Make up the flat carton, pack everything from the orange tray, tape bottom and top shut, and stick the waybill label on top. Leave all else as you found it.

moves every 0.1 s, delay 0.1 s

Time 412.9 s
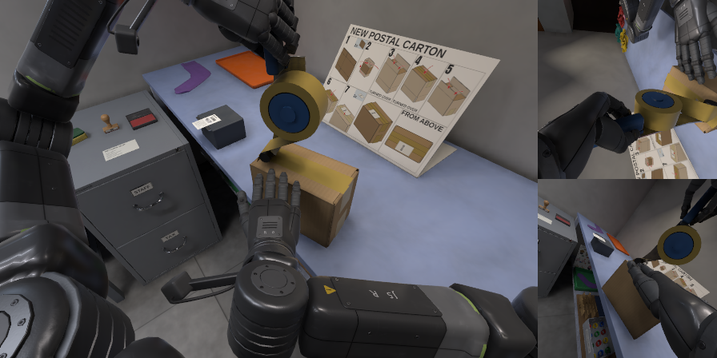C545 R495599315502591542503458591030t555604574i527643597m505654602r482645597l460623585e570584264 L503537355546569556424498565015t522469624i523438626m504441625r489449621l473446609e410550326 E537539

hold
L500497498t497470488i497522491r500502499
hold
hold
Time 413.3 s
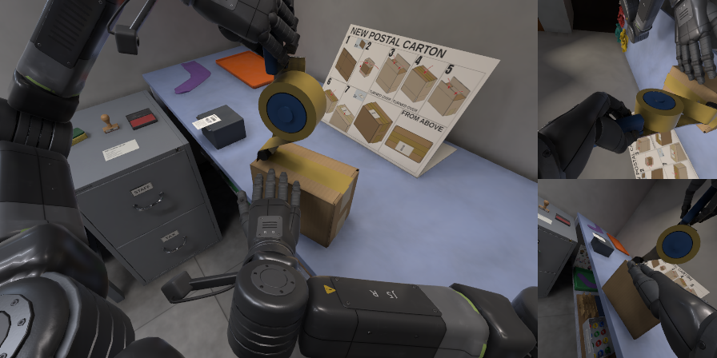C545 R495599315502591542503458591030t555604574i527643597m505654602r482645597l460623585e571584264 L503537355546569556424498564015t520470624i522439626m504441625r488448621l473446609e410550326 E537539

Le504508503
Lt497469487i498521492e508512506
Le510514507
Le511514507
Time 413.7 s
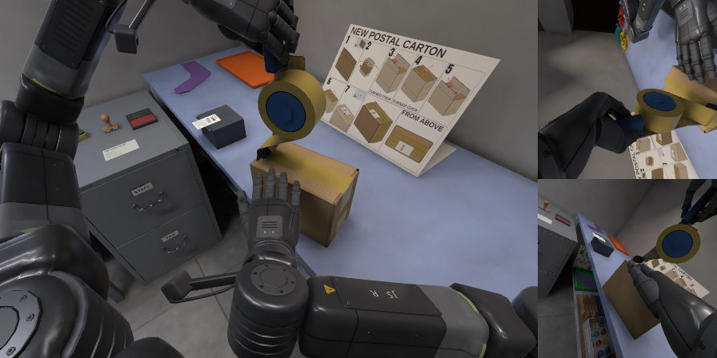C545 R495599315502591542503458591030t555604574i527643597m505654602r482645597l460623585e570584264 L503536355546569556424498565015t519470624i520439626m504441626r488448621l473446609e413553328 E537539

Le513517508
Le517517509
Lt497469488i500520492e518517509
Le521518509
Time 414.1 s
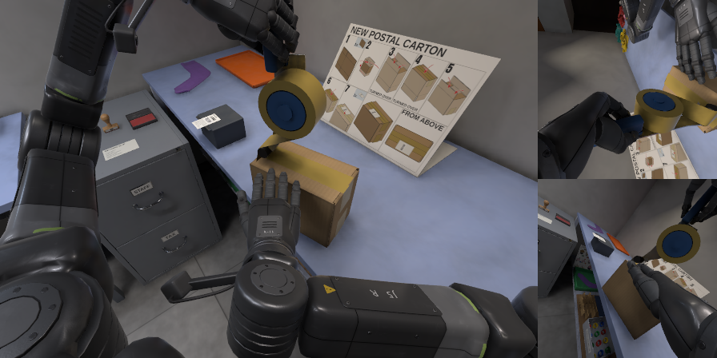C545 R495599315502591542503458591030t555604574i527643597m505654602r482645597l460623585e570584264 L503536355546569556424498565015t518470624i520439626m504441626r488448621l473446609e420560332 E537539

Le524519509
L499498499499500499500e525519508
L486498509495501493500t497468487e507522500
L470498522489502485500e487525490
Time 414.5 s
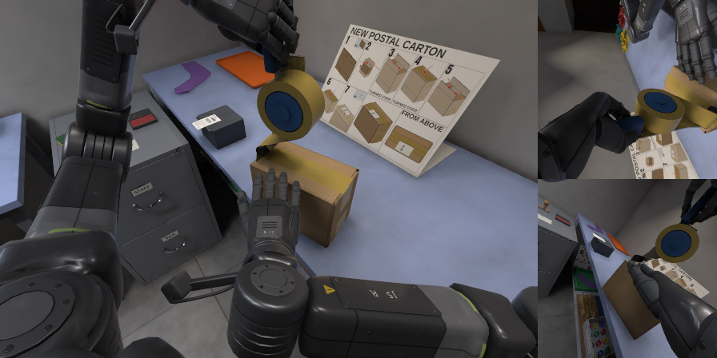C545 R494599315502591542503458591030t555604574i527643597m505654602r482645597l460623585e570584264 L501537357549568554424503565016t517471624i520440626m504441626r488448621l473446609e427568334 E537539

L459499530486502480500e480525486
R501499500500501500500 L458501530485502478500
R518499510500506500500e507497499 L461505529485502479500
R537498521500512500500e517484499 L463509528484502479500
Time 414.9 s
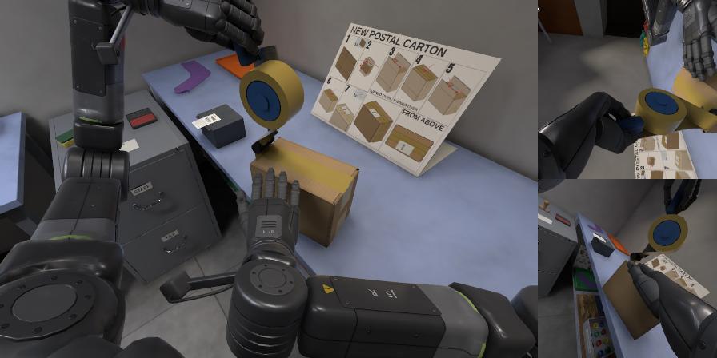C545 R495599315502591542504458591030t555604574i527643597m505654602r483645597l460623585e572584264 L488537367567562541431533564016t515472625i520441626m504441626r488447621l473446609e422578329 E537539

R545499528500515500500e519482499 L465514527484501479500t498468487i500517493
R541502527500515500500e513489498 L465518527484500479500
R527508520500511500500e506501498 L465522526484500479500
R515513512501507500500e501505498 L466525524484500479500
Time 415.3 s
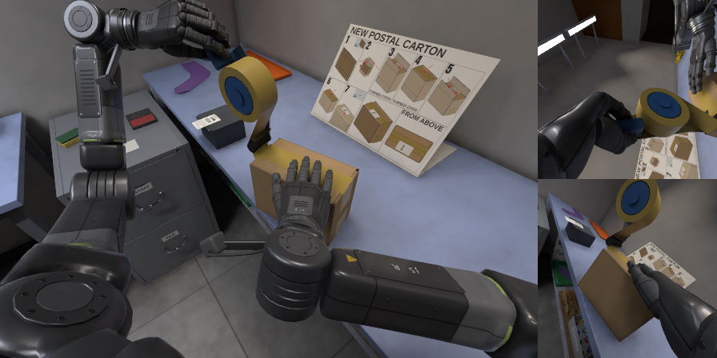C545 R512600326510591540522458588030t555604574i527643597m505654602r483645597l460623585e577580263 L474544379584548527446565553016t513473625i522443625m504441625r488447621l473445609e423587326 E537539

R507518504e499510497 L469530522484500479500t502466487i498513495
R503519500e498515495 L472533521484500479500
R501515498m499501499r500499501e497514495 L475539519484500479500
Rt502499501r500499502e497509497 L478545517483501479500
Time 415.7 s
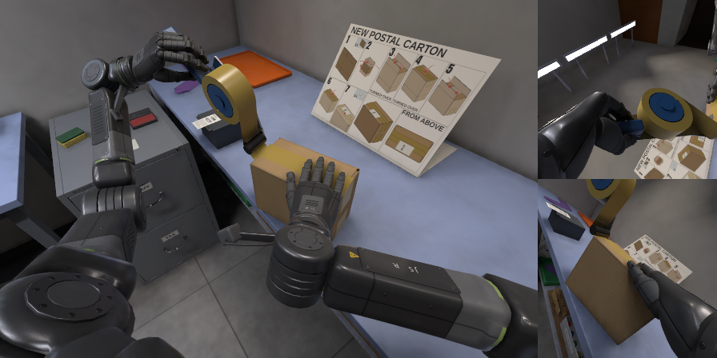C545 R514605329512590543525456586031t555605573i527645594m505656599r483647595l460624584e578584261 L461556388595526519468588536016t512474625i521444625m504442625r488447621l473445609e426594324 E537539

Rr499499502 L480549516483501479500t504465486i499511495m501509495r500503499
Rt501498503i500496504m499498502r499497504 L483549514484500480500
Rt500498503i500496505 L491532509490500487500
Rt500498504m499497503l500498503 L498512503t505465487m500508497
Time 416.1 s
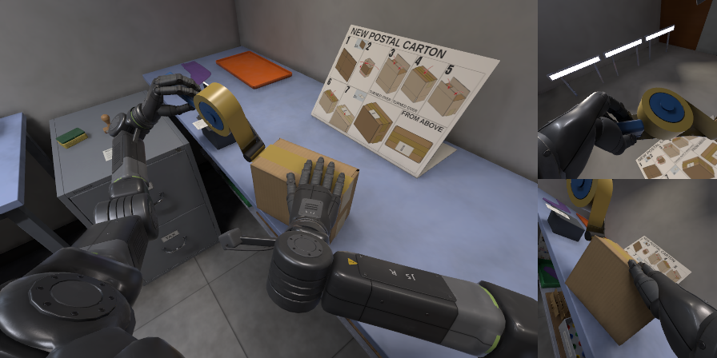C545 R514606329512589544525454585031t555605572i527646594m505657598r482648594l460624583e578584261 L453577395599502516496599514016t511474625i521445624m505442624r488447622l473444609e430597323 E537539

Rt501498504m499495505r500496505 L501498500499501499500
Rt501498504i500495506l500497504 Lt507465486i499510496
Rt501497504i500495506r500496505
Rt501497504i500495506r500495506l500498502
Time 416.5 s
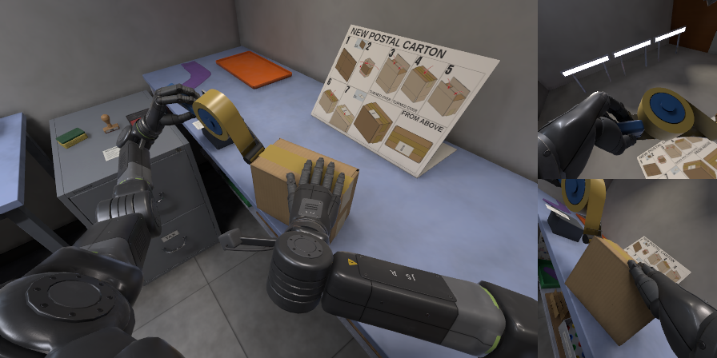C545 R514606329512589544525454585030t555605573i527645595m504655599r482647595l460624584e578584261 L453577395599502515496599514016t512474624i521444625m505441625r488447622l473444609e430596324 E537539

Ri500495506m499496505r500494506
Rt501497504i500495506m499495505l500498502 Lt507465486m500509496
Rt501497504l500497503
Rt500498504i500496505m500495505 L501496498
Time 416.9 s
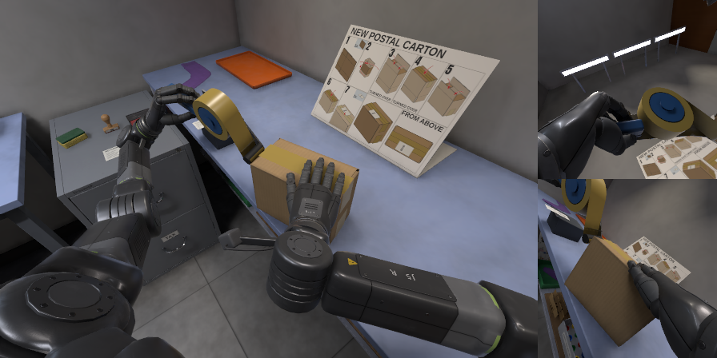C545 R514605329512589545525454585030t555604574i527644596m504654600r482646596l460623585e578584261 L453577395599502515496599514016t513474624i521444625m504441625r488447622l473444609e430596324 E537539

Rt501497504i500496504m500495506r500495506
Ri500496505m500498504l500498503 Lt508465486r500504498
Rm500497504 L501498499499500499500
Rt500498504i500496504m500495506r500494506
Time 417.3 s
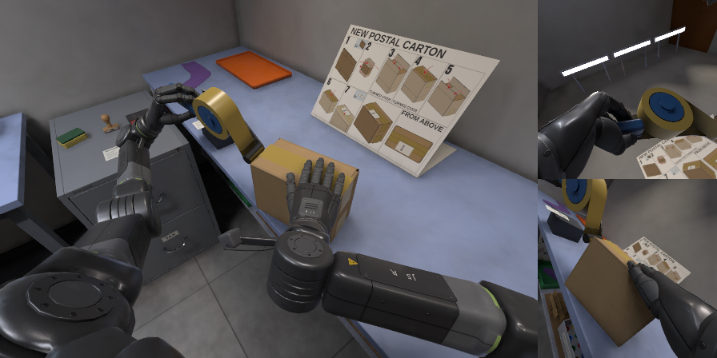C545 R514605329512589545525454585031t555604574i527644596m504655601r482646597l460623585e578584261 L453577395599502515496599514016t513474624i521443625m504441625r487447621l473444609e430597324 E537539

Rt502497504i500495505l500497503
Rt501498503i500494505l500497503 L503498499497499499500
Rt501498503i500495504m500495505 L508499497491498499500
Ri500496503l500498501 L511500496488498500500
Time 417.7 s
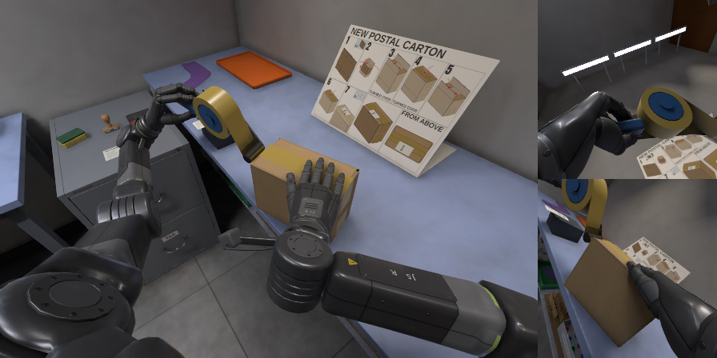C545 R514605330512588545525453585030t555603575i527643598m504653602r482644598l460622586e578584261 L454577395599502516496599511016t514473624i521443625m504441625r487448621l473445609e430601321 E537539

Ri500496502l500499501 L510499495490498500500
Rt502497503i500497501 L508498495494499499500
Ri500498501l500498502 L507498494
Rt501498503i500498501l500499502 L506501495t509465486r501503499l502502499
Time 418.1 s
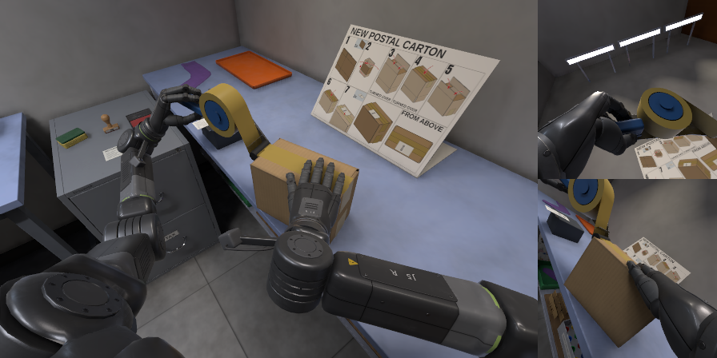C545 R515605330512589545525453585030t555604575i527643596m504654601r482645597l460623585e578584261 L457577394598505518495600500016t513474624i521443625m504441625r487447621l472444609e431607316 E537539

Rt502498502i500499500r500495506 L506506496
L506511497
Ri501501499l501496504 L505513498t511464486i499509496l502503499
Ri500497504m500494507 L504514498
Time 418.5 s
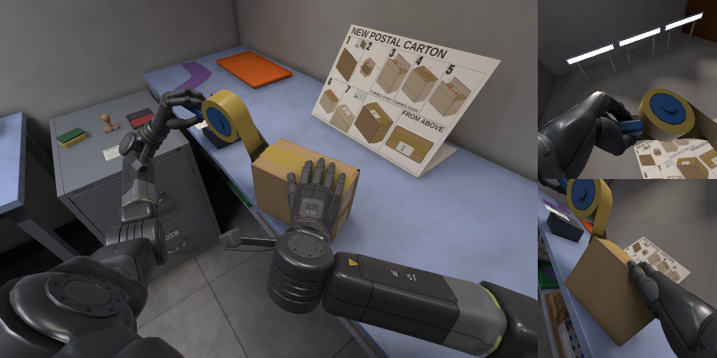C545 R515605329512589545525454585030t555604574i527644594m504654601r482646597l460623585e578584261 L458581393598505518495600500016t512474624i521444624m504441625r487447621l473443609e432608315 E537539

Rt503497503l501496503 L504513498
Ri500500501l500499501 L504513498
Ri500500501 L505513498t513463486i499508498l501502499
Rt503497503i500499502l500498501 L502508500499501499500
